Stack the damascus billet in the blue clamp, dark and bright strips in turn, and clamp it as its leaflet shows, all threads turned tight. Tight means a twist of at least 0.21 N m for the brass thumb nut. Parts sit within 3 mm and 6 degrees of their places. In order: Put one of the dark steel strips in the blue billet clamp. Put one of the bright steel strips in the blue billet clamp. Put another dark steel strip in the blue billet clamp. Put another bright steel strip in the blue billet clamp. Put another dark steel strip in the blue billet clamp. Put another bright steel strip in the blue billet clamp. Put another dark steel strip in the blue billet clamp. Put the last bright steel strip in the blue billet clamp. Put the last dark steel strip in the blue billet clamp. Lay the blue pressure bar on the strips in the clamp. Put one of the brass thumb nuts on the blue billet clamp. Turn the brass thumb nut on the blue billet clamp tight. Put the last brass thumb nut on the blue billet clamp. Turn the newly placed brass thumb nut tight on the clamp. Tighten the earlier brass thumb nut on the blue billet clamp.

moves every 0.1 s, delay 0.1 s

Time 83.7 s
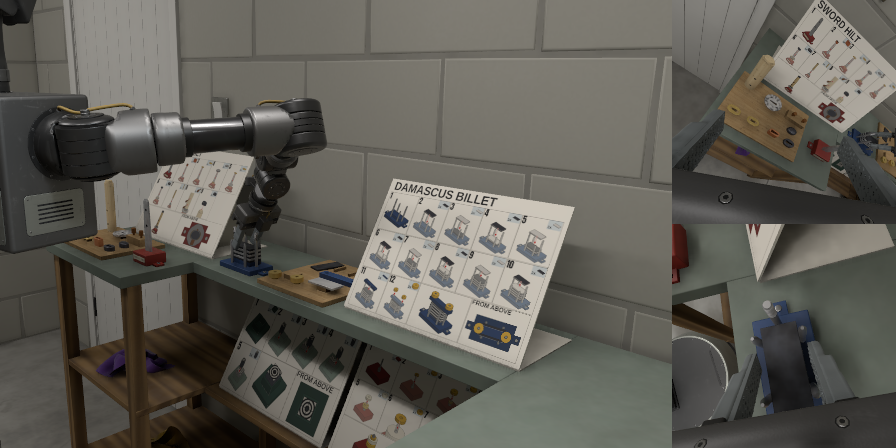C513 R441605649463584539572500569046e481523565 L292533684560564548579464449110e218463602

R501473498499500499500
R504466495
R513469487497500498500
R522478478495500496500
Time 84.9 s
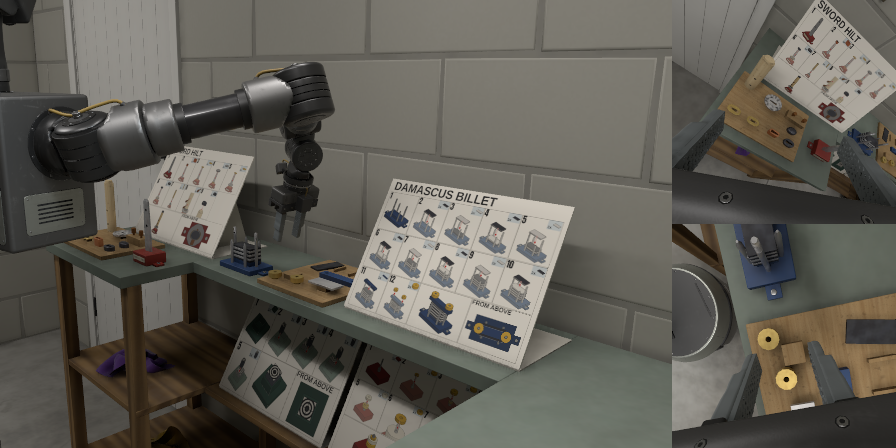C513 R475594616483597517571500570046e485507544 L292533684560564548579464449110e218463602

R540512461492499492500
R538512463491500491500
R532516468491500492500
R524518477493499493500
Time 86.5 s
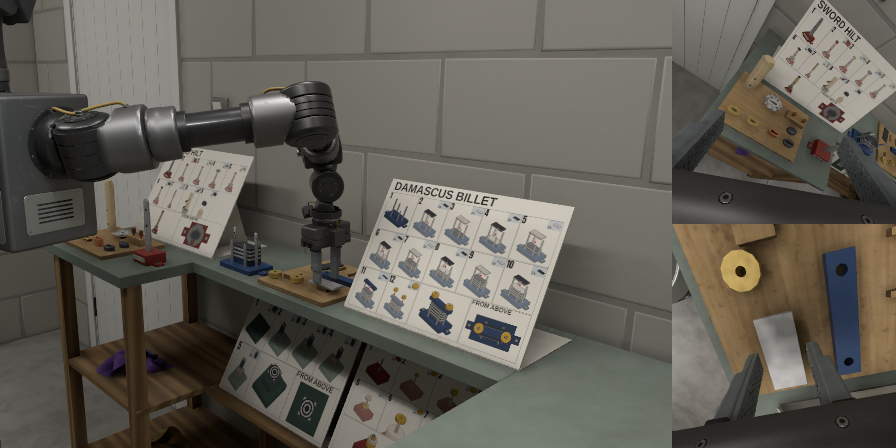C513 R495612597500600500572500569043e487516543 L292533684560564548579464449110e218462602

R500503500 L499500500
hold
hold
hold
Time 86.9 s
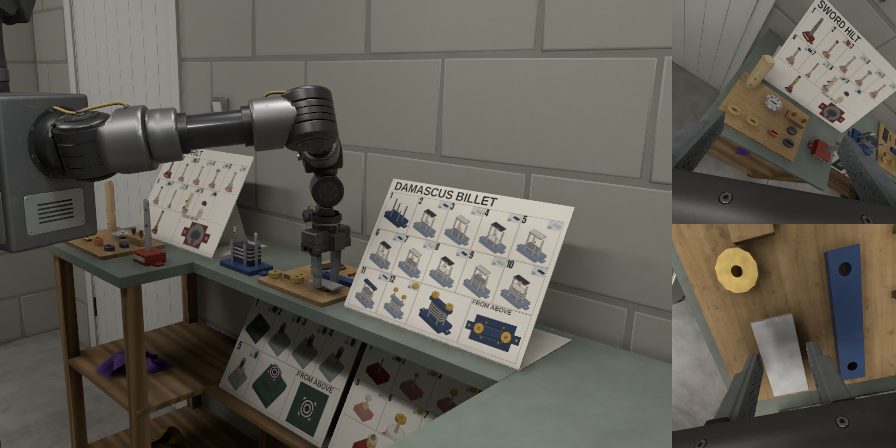C513 R495614597500600500572500569043e487517542 L292533684560564548579464449110e218462602

R500500500500500500460
R500500500500500500460
R499500500500500500460
hold
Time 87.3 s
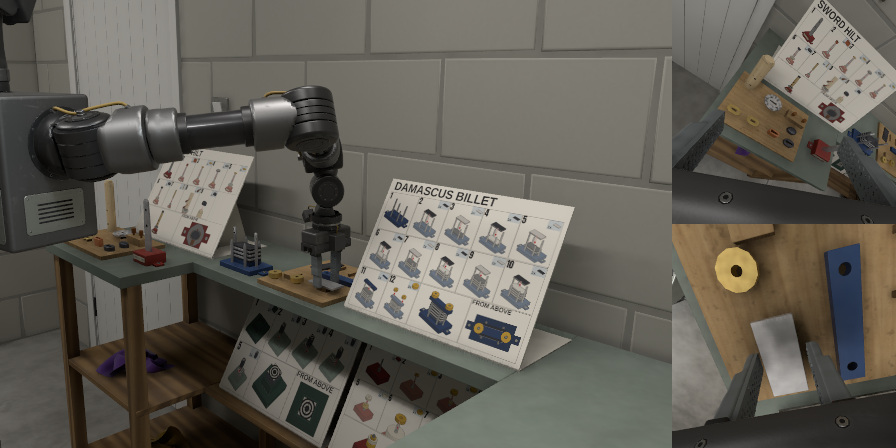C513 R495614597500600501572500569037e487517543 L292533684560564548579464449110e218462602

R500500500500500500490
R500500500500500500490
R500500500500500500490
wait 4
R500496500
R500490500
R498481502
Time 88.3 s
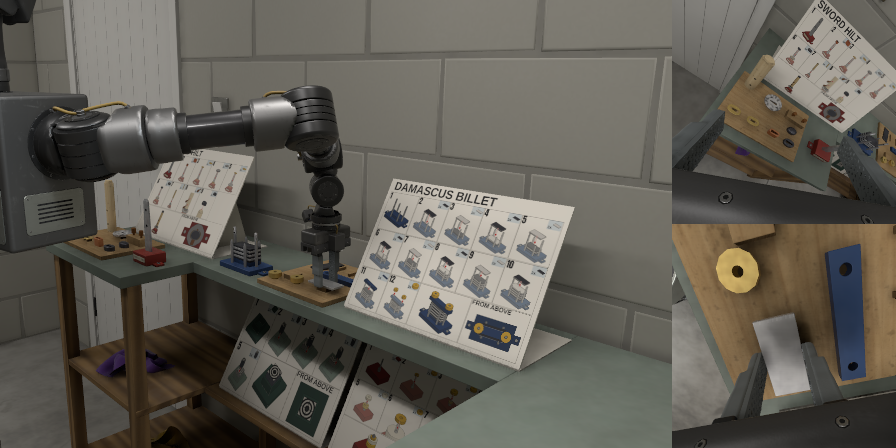C513 R495613597500600500572500569035e487517542 L292533684560564548579464449110e218462602

R494473505
R486470514
R477472523
R469478530
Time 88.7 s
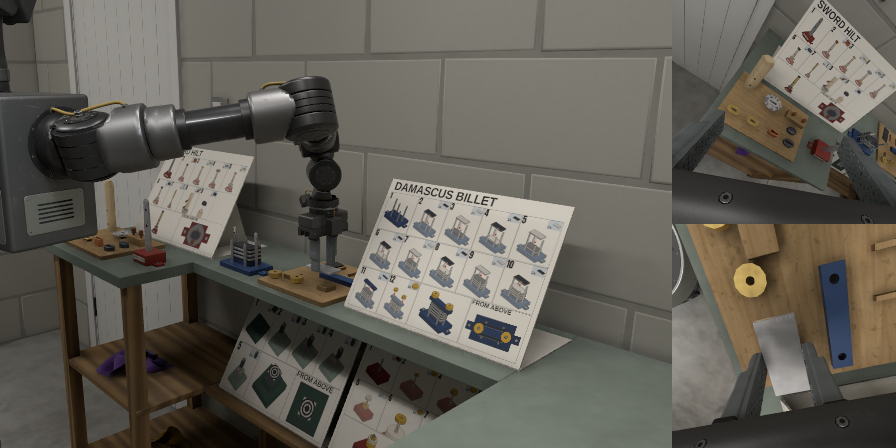C513 R492603600500600501572499569035e486512543 L292533684560564548579464449110e218462602

R464481535
R463484536
R463484536e483482539
R462485536e479478540
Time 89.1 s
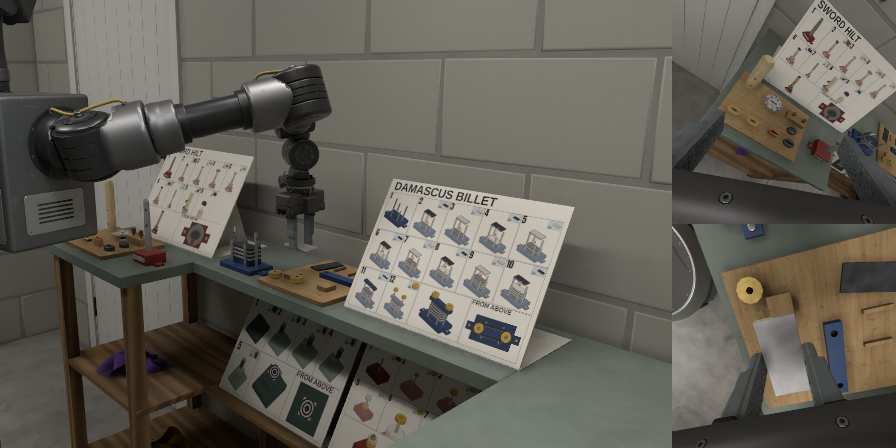C513 R478595614500600500572499569035e482507556 L292533684560564548579464449110e218462602

R462486537500500500500e478482539 L500500500
R462490538
R462493538 L500500500
R462497538
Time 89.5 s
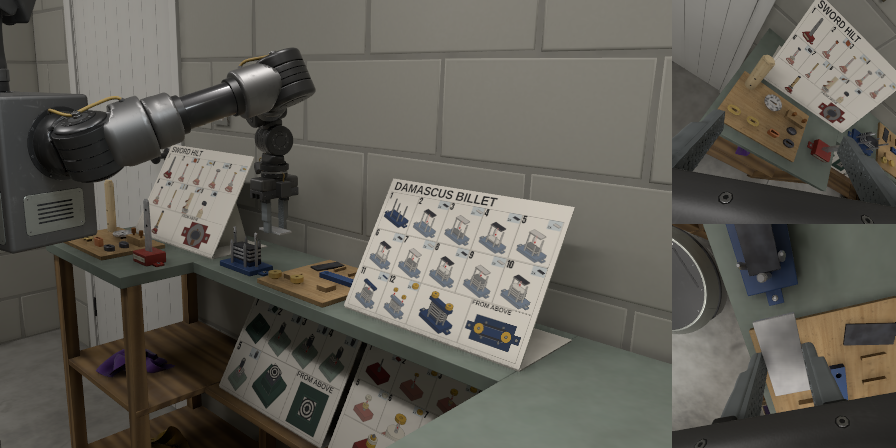C513 R460589631500600500572500569035e470500577 L292533684560564548579464449110e218462602

R463499536
R468503530
R476505523
R487507513
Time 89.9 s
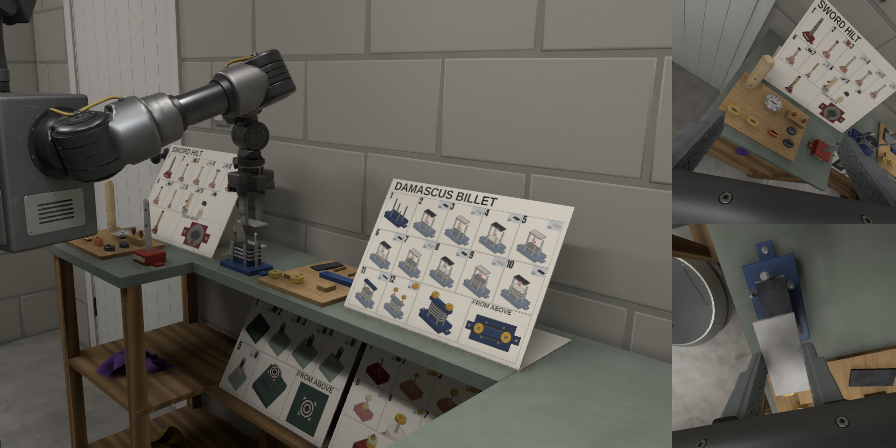C513 R446589644500600500572500569035e462501588 L292533684560564548579464449110e218462602

R495506506
R500504501
hold
hold
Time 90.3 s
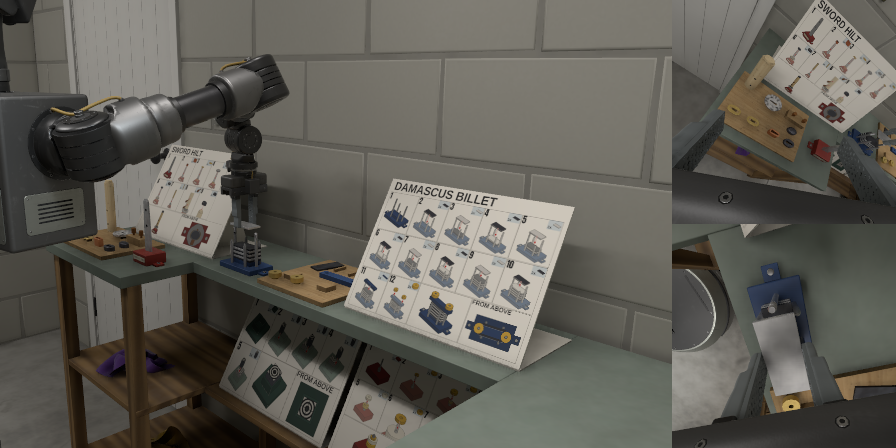C513 R443592648500600500572500569035e460503592 L292533684560564548579464449110e218462602

hold
R499501500
R499503500
R499506499
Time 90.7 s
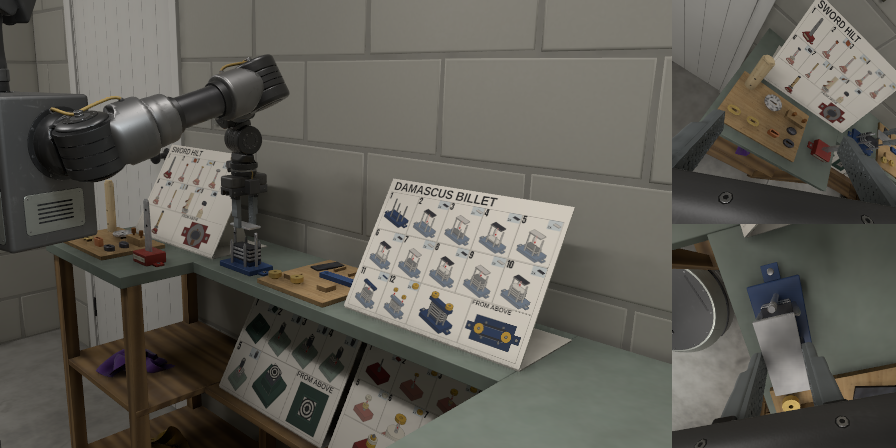C513 R443592648500600500572500569035e460503592 L292533684560564548579464449110e218462602

R500508499
R500513500
R500517500
R500520500
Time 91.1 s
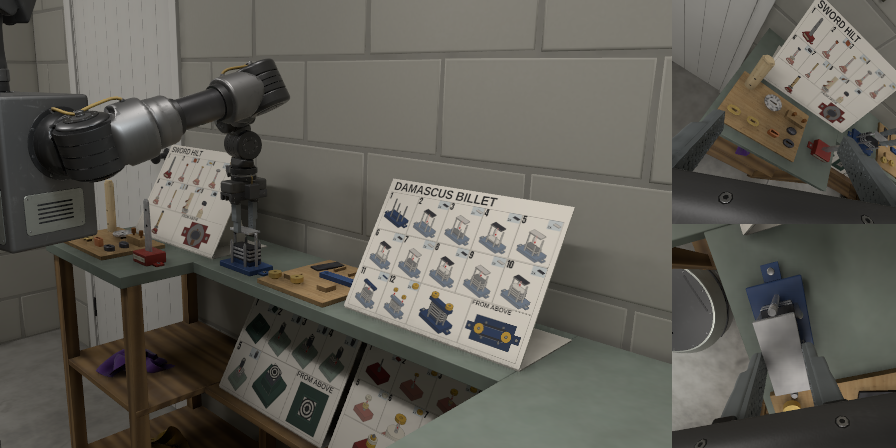C513 R443597647500600500572500569035e460507593 L292533684560564548579464449110e218462602

R500519499
R500515500
R499510501
R499504501
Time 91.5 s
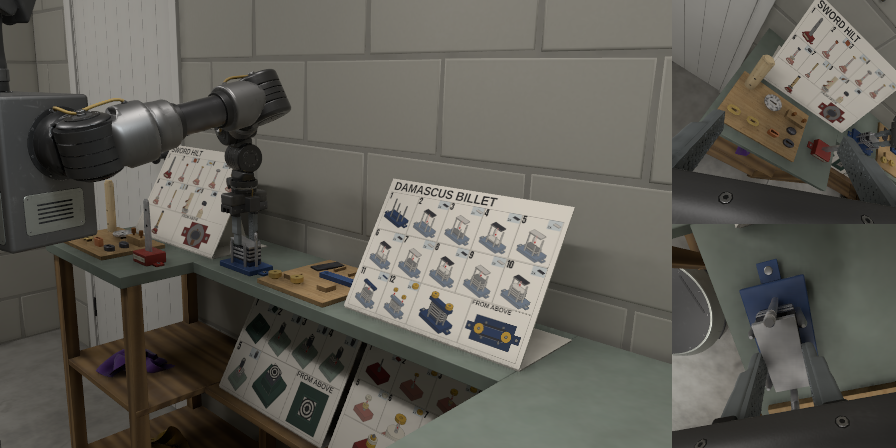C513 R443603647500600500572500569035e460511594 L292533684560564548579464449110e218462602

hold
hold
hold
R500504500
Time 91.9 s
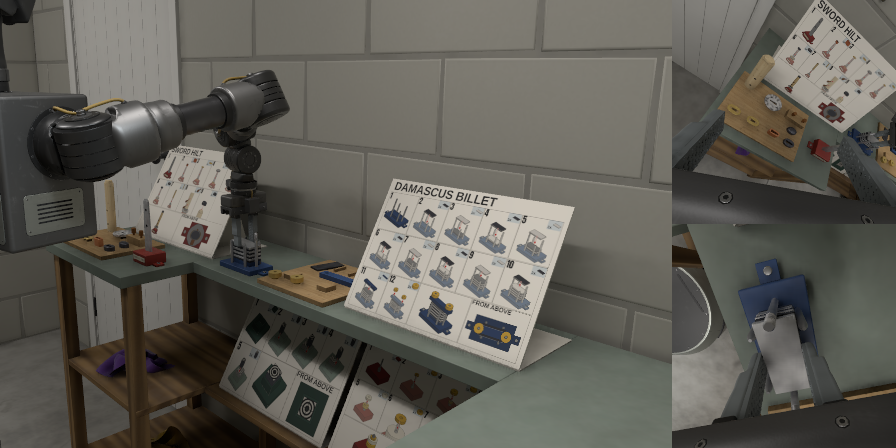C513 R443604647501600500572500569035e460511594 L292533684560564548579464449110e218462602

hold
R500504500
hold
hold
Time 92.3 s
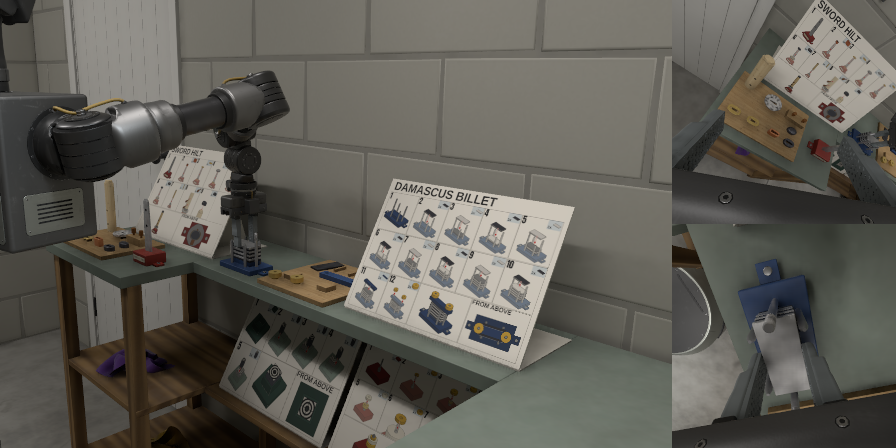C513 R443604647501600500572499569036e460511594 L292533684560564548579464449110e218462602

hold
R500503500501500501512
hold
hold
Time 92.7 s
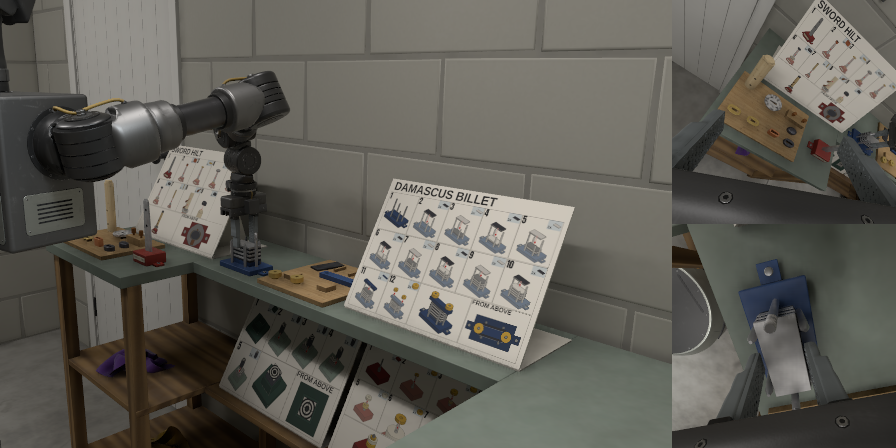C513 R442605647501600500572500569047e460512594 L292533684560564548579464449110e218463602

hold
hold
hold
hold
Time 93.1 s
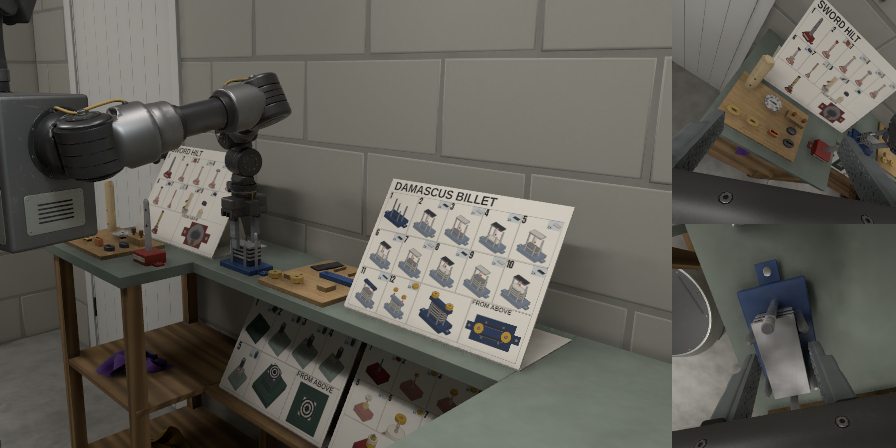C513 R443605647500600500572500569047e461512594 L292533684560564548579464449110e218462602

R500493500
R500484500
R501473500500501500500
R502468500500502501500
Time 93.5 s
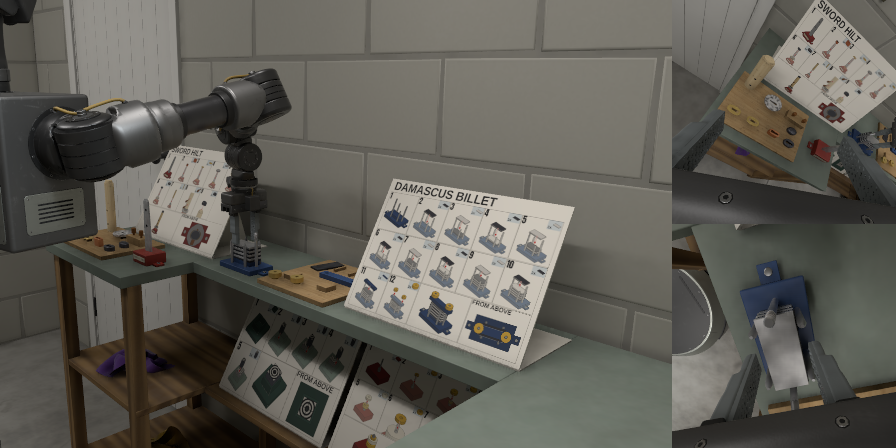C513 R443601647500600501572500569047e461510593 L292533684560564548579464449110e218462602

R508471499502506502500
R513479499504510503500
R519489499505514503500
R522496499505517503500
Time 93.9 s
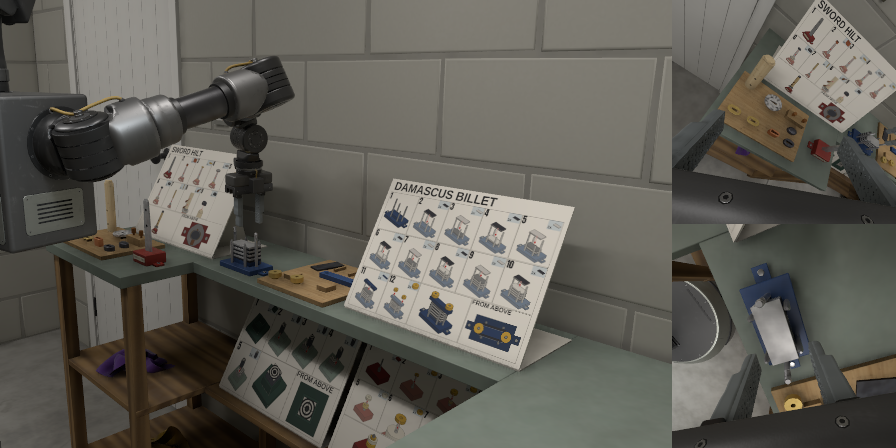C513 R446590647497600505579499561047e463504588 L292533684560564548579464449110e218462602

R522499498506518503500e517504479
R521499498507517503500e516502478
R522498498507517502500e516504477
R522498498507518502500
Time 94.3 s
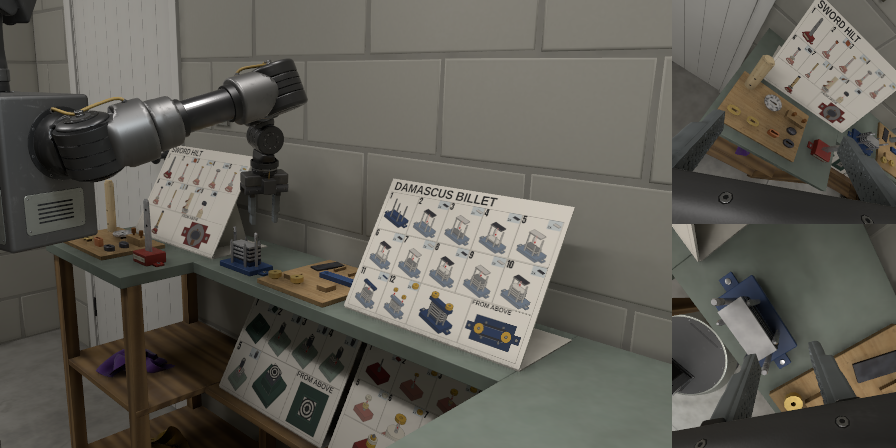C513 R457589647496599516593498536047e472505577 L292533684560564548579464449110e218463602

R522499498507518501500
R522500498507517501500
R522502498507517500500
R521505498507518500500
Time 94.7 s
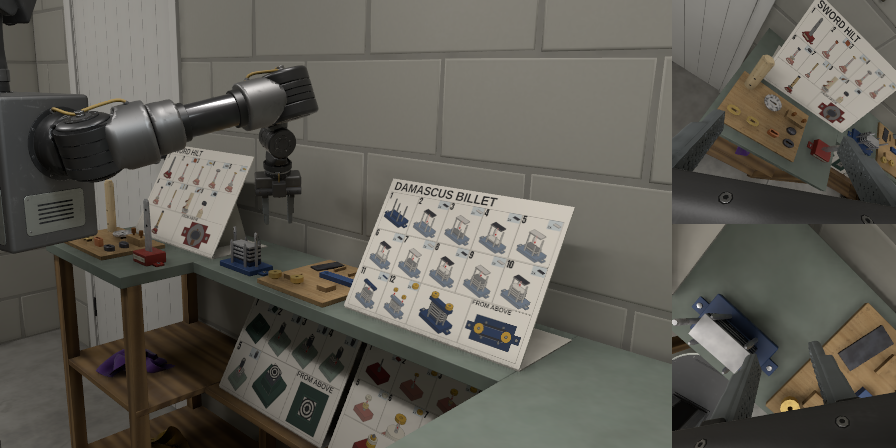C513 R465589646499597525599498514047e476508571 L292533684560564548579464449110e218463602

R520507498508518500500
R520507498508517499500
R521507497507517498500
R520508497507517498500
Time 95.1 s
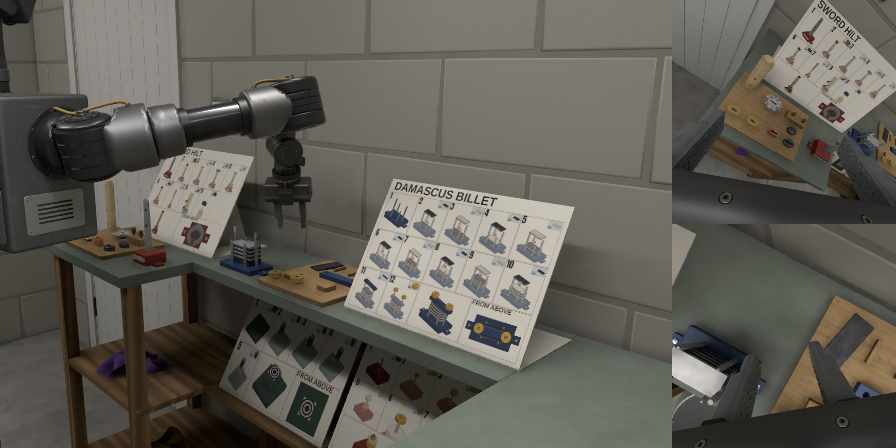C513 R475592645509593535599497484047e481513562 L292533684560564548579464449110e218463602

R520507498507518498500
R520508498507518497500
R520508497506517497500
R520508497506518496500
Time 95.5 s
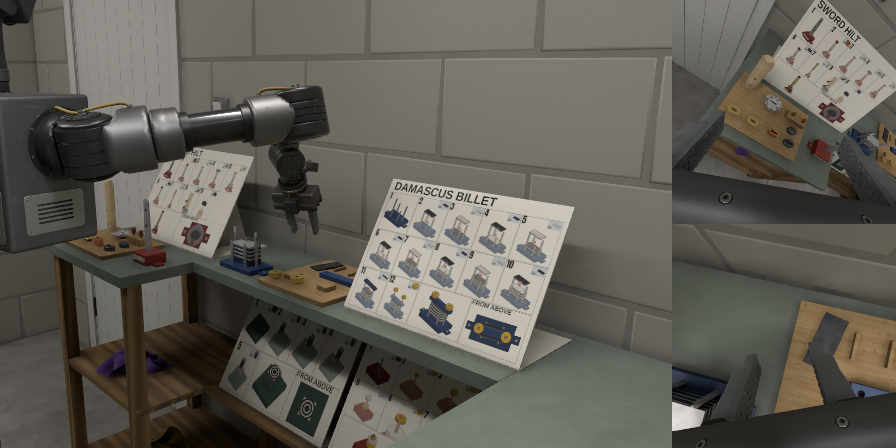C513 R482595644520589540592496462047e482516560 L292533684560564548579464449110e218463602

R520507497506518496500
R520507497506518495500e500506502
R519508497506517495500e499505507
R518508498505517495500
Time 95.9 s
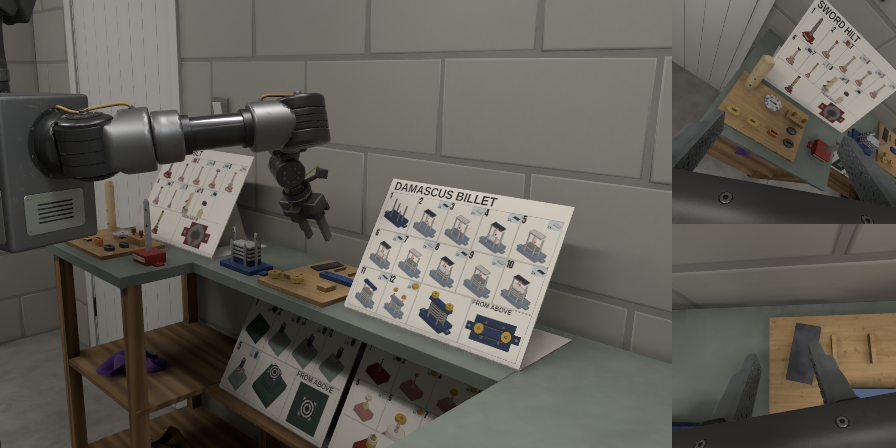C513 R491598643536584540579495439047e483520559 L292533684560564548579464449110e218462602

R515509498505518495500
R511510498505518494500
R506512498504517494500
R503512498503516494500
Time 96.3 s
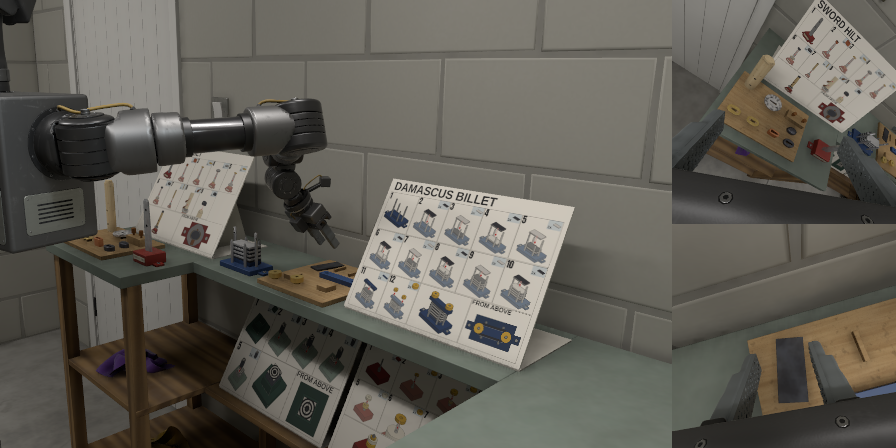C513 R497603642554577534558495419047e481524566 L292533684560564548579464449110e218462602

R500509499502512496500
R500505500501507497500
R501502499501504498500
R500501499
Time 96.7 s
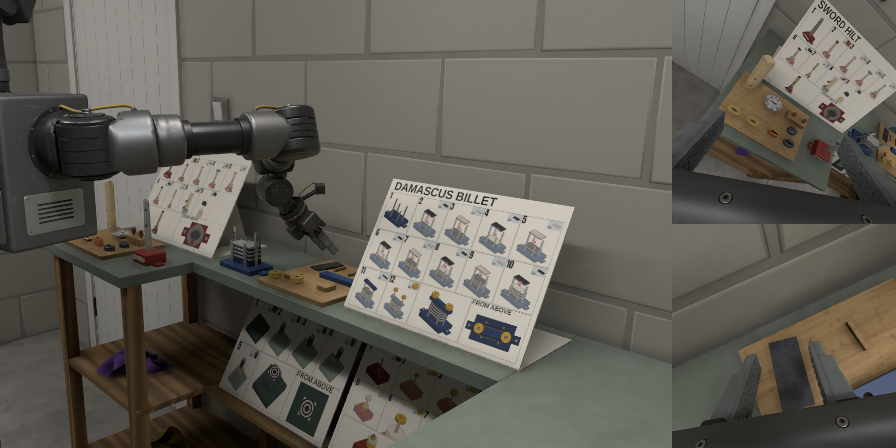C513 R497606642561574528547495412047e478527572 L292533684560564548579464449110e218462602

R499500500500500500500
hold
R500501501
R500506500501497502500
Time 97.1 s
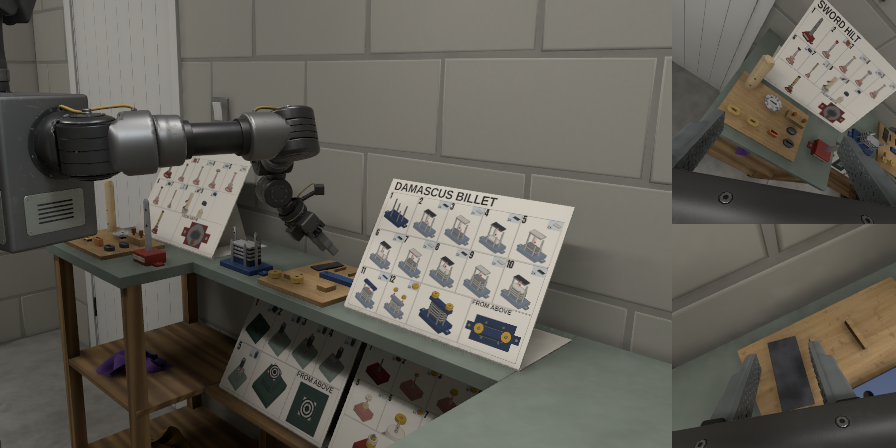C513 R497606642561574528547495412047e478527573 L292533684560564548579464449110e218462602

R499511499502495504500
R500516498502495504500
R500519500502496503500
R500517500
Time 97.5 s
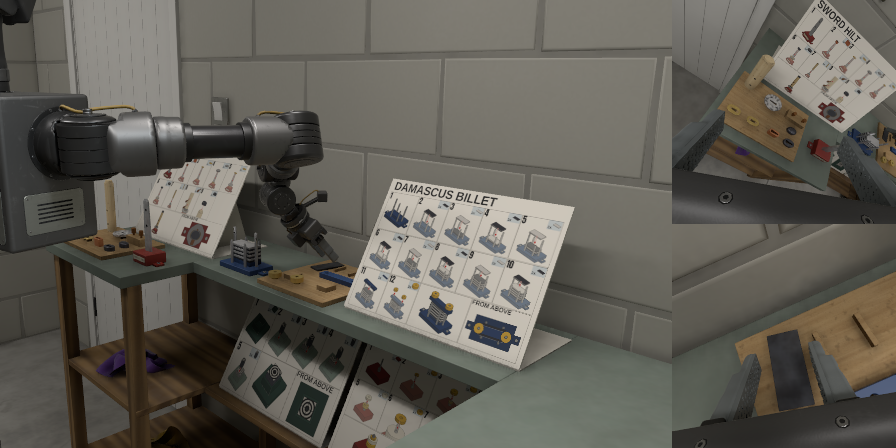C513 R497612642556576534552499415047e480531568 L292533684560564548579464449110e218462602

R499510500
R499504500
R500501500
R501500499
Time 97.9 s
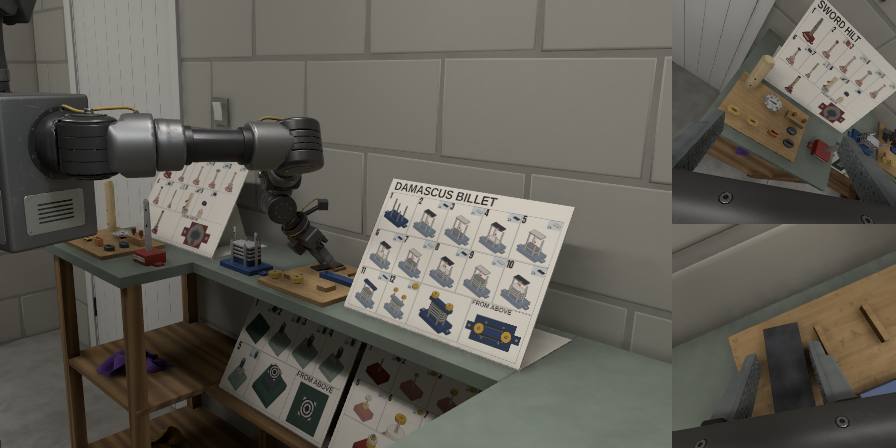C513 R497615642555576534553500415047e480532567 L292533684560564548579464449110e218462602

hold
R500500499500500500460
R500500500500500500460
R500500500500500500460
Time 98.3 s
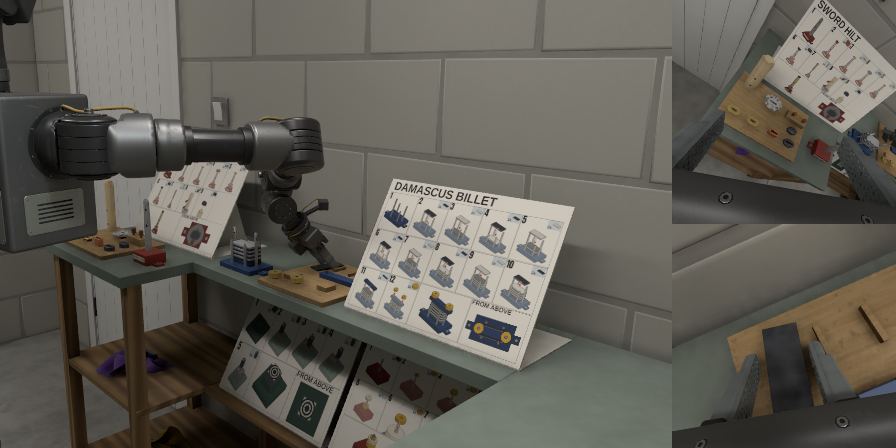C513 R497615642555576535553500415036e480532567 L292533684560564548579464449110e218462602

R500500501500500500464
hold
hold
R500500500
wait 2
R500496500500499500500
R500492500500497500500
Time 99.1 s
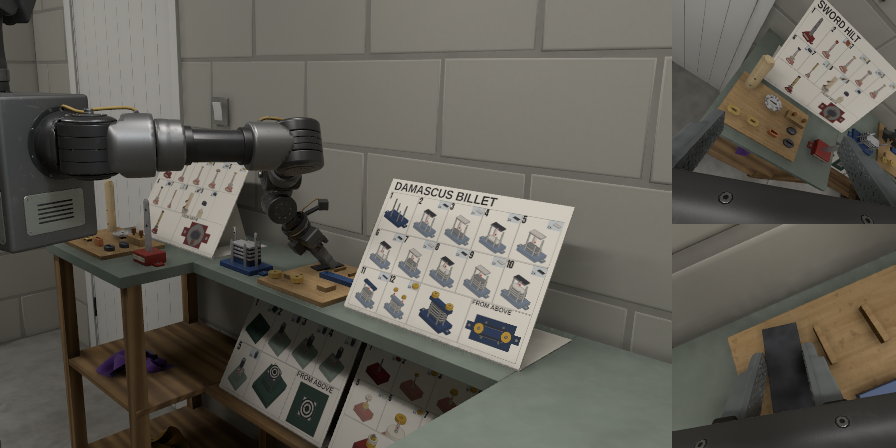C513 R497615642555576535553500415035e480532567 L292533684560564548579464449110e218462602

R500485500500494500500
R499480500500490500500e506486483
R497478500501485500500e509482476
R495478501500482500500e509486473
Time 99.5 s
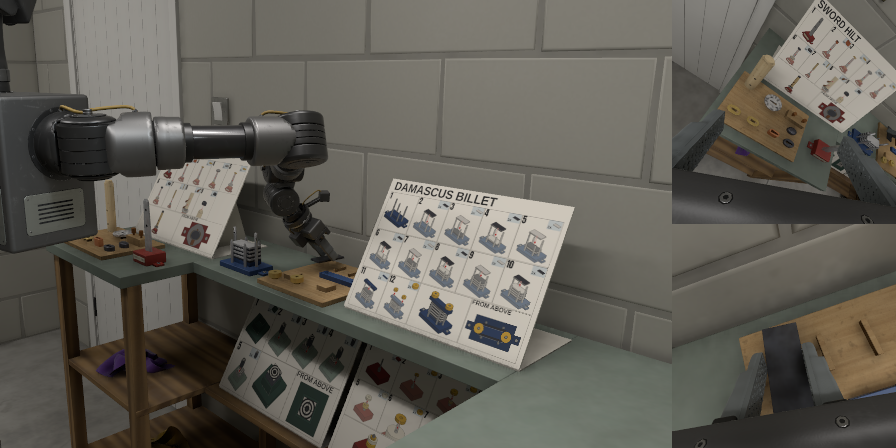C513 R496609642551576540562500422035e482529563 L292533684560564548579464449110e218463602

R490480502500480500500e508490473
R485483504500480500500e506493478
R481484503501480500500e505492478
R478484503501480500500e504493481 L500499500
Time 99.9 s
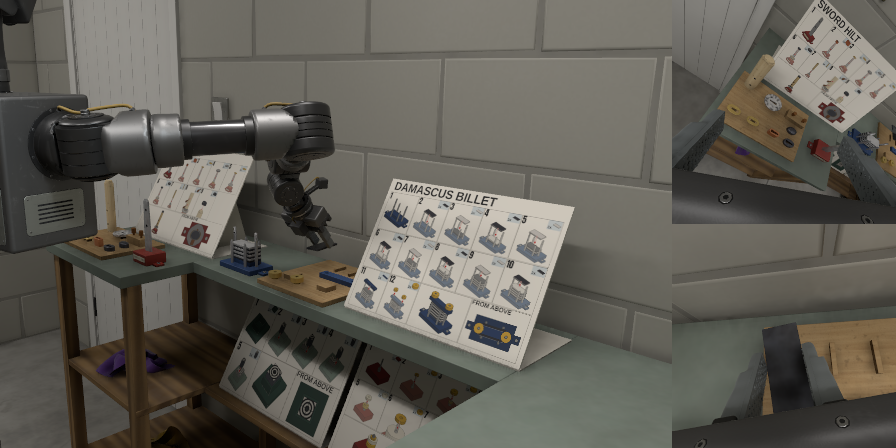C513 R491600643536576555584500445035e486523550 L292533684560564548579464449110e218462602

R477485502500481500500
R478485503500481500500
R478485504500480500500
R477486503500480500500
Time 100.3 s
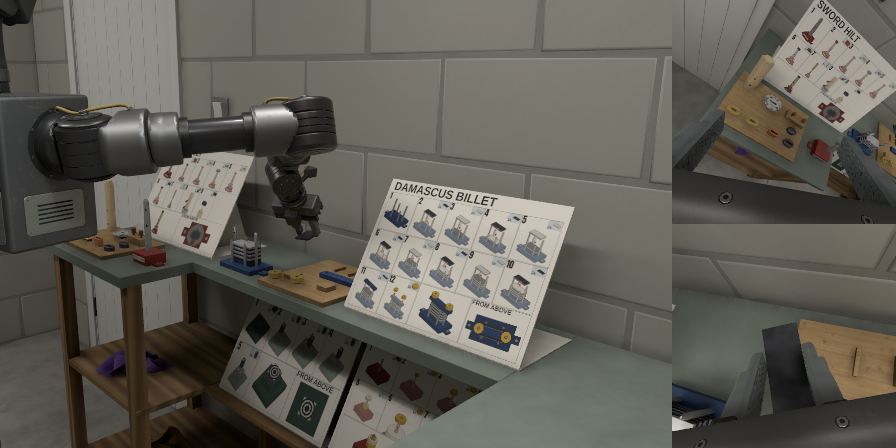C513 R481594644519576563596499471035e487521545 L292533684560564548579464449110e218463602

R477485503500481501500
R478487503500481501500
R476489504500480500500 L499500500
R475492504500480500500
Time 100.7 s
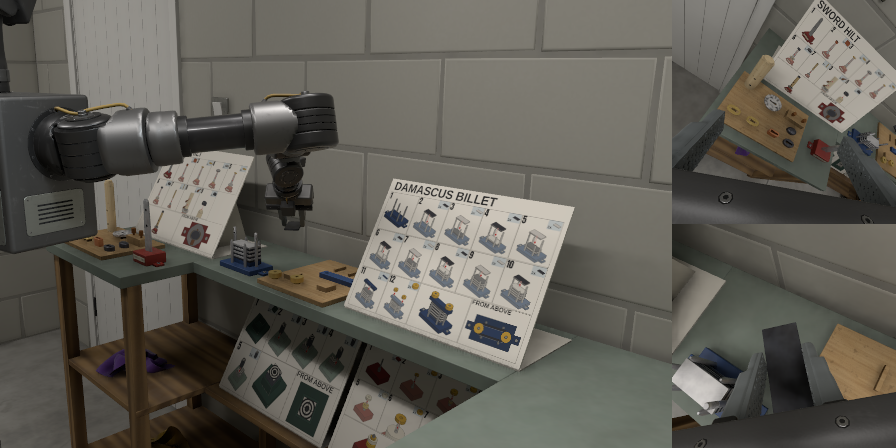C513 R471588646501576565600500500035e487519542 L292533684560564548579464449110e218463602

R474495504500480500500
R474498503500481500500e499496505
R473500503500481500500
R473499503500481501500
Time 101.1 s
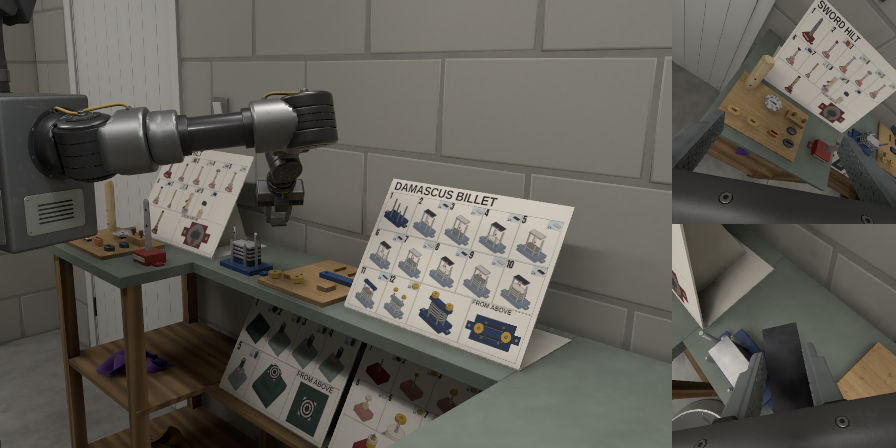C513 R462587647485576563597499524035e487518544 L292533684560564548579464449110e218463602

R473499503500480501500
R474499503501480500500
R474500503501481500500
R474500502500481500500
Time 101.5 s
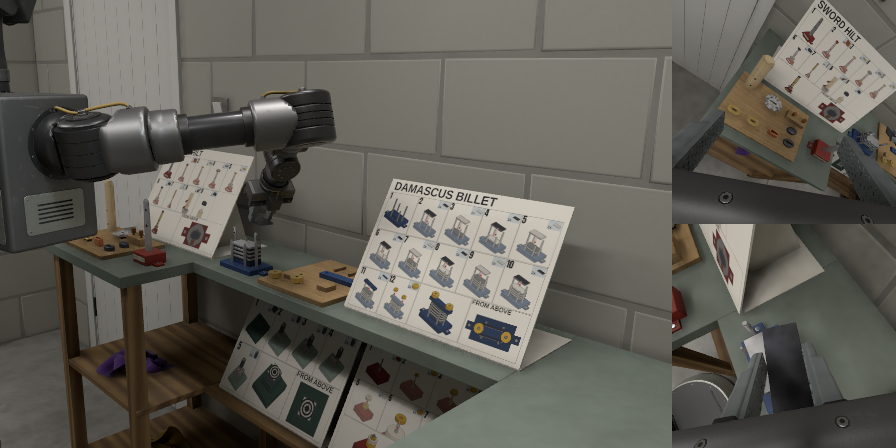C513 R449587648465575556584499554035e485518550 L292533684560564548579464449110e218463602

R478503502500484500500
R483506501500488500500
R490508500500493500500
R496507500500497500500
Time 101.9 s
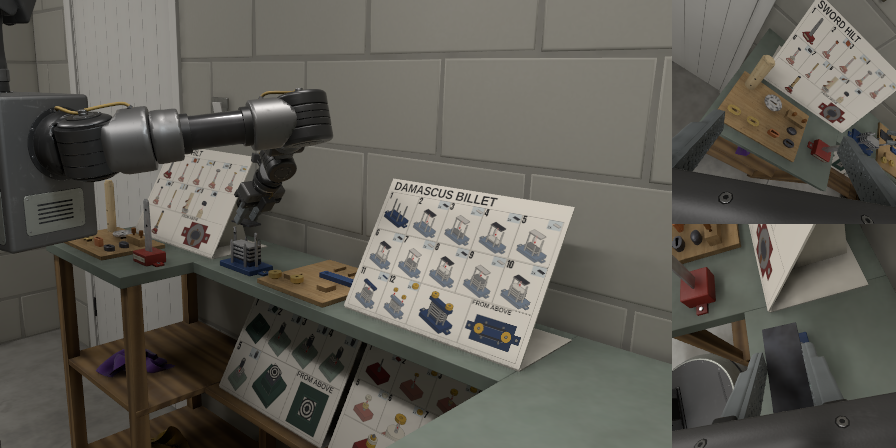C513 R441589649455575548573499568035e484519555 L292533684560564548579464449110e218463602

hold
hold
hold
R500502500
R501505500499500501500
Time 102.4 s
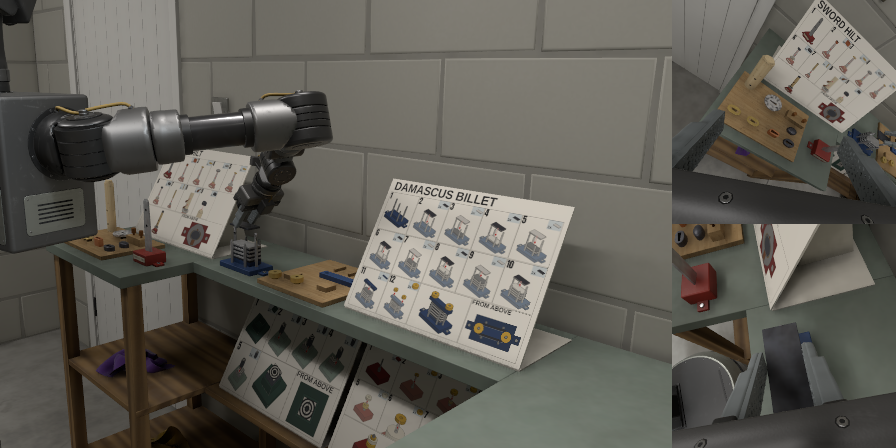C513 R441590649455575548572499569035e484519556 L292533684560564548579464449110e218463602

R501509499
R501513499
R500519500
R500522500
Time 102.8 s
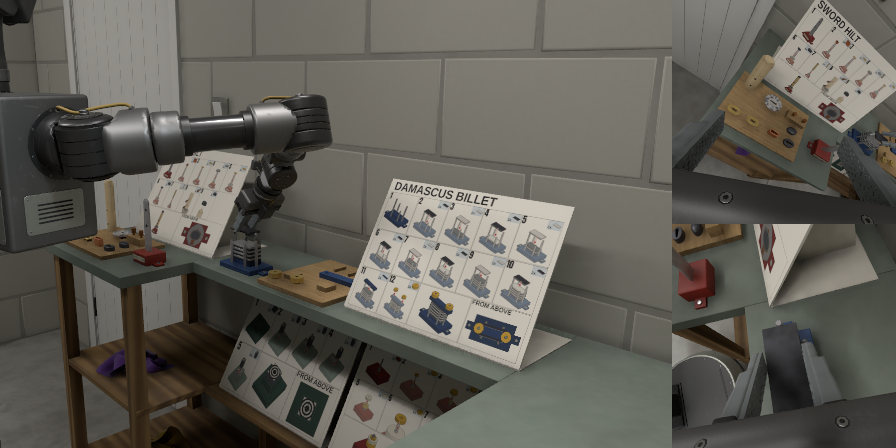C513 R442595649454575547572501569035e484523557 L292533684560564548579464449110e218463602

R500518499e499506504
R500510500e499503502 Le501499500
R500504500
R500502499
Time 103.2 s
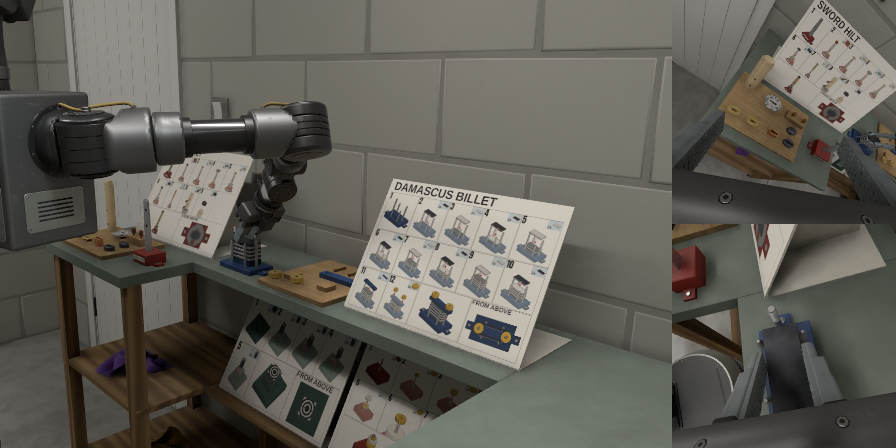C513 R442601649454575547572501569035e484524558 L292533684560564548579464449110e218462602

hold
hold
R500501500500500500511
hold
